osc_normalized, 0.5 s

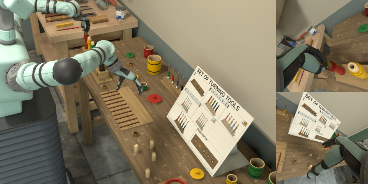R 462 -324 266, 0 0 -100, 78 -63 0, 81, tips 13 -10 103, 18 89 104, 3 90 105. L 504 470 178, 0 0 -100, -74 -67 -1, 8, tips 13 -30 103, 20 -50 104, 5 -52 105. Base. Camera 0 -1483 1146, 32 75 -58, 92 -40 0

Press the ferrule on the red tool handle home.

[-0.001, -0.007, -0.002, 0.000, 0.000, 0.000, -1.00, 0.000, 0.000, 0.000, 0.000, 0.000, 0.000, 0.000, 0.000, 0.000, 0.001, -0.009, -0.061, 0.000, 0.000, 0.000, 1.00, 0.000, -0.004, 0.003, -0.004, -0.001, -0.002, 0.001, 0.002, 0.000, 0.000, 0.000, 0.000]
